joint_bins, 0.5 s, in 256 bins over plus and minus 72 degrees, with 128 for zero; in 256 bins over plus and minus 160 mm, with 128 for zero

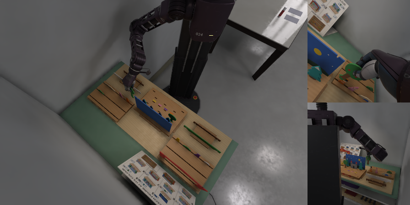R joints -24 47 13 124 16 -71 52, 368 -388 1076, 7 -5 -100, 85 -52 9, 0, tips 13 32 104, 19 45 105, 6 44 105, -8 35 48, -18 34 43. Torso joints 916. Base. Camera 846 -175 1953, -42 -6 -90, -14 99 0

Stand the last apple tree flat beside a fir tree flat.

129 107 102 132 92 126 136 0 128 128 128 128 128 128 128 128 128 128 128 128 128 128 128 128 128 128 128
